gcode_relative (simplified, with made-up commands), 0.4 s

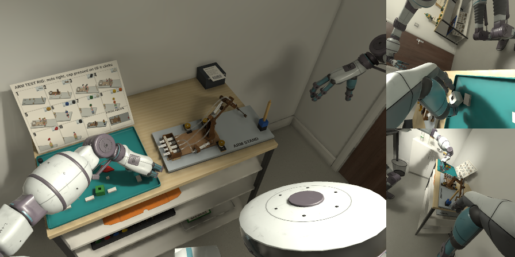R 805 -449 222, 0 1 -100, 9 100 1, 119, tips 21 -14 152, 30 130 154, 6 130 155. L 621 326 42, 43 -16 -89, 34 94 0, 42, tips 21 -27 153, 33 -89 155, 9 -89 154. Base. Camera -36 240 1015, 66 -9 -75, -10 -99 4

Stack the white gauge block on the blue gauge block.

T2 G91 G1 X-0.6 Y0.4 Z-9.1 A0.0 B0.0 C0.0 S42.1
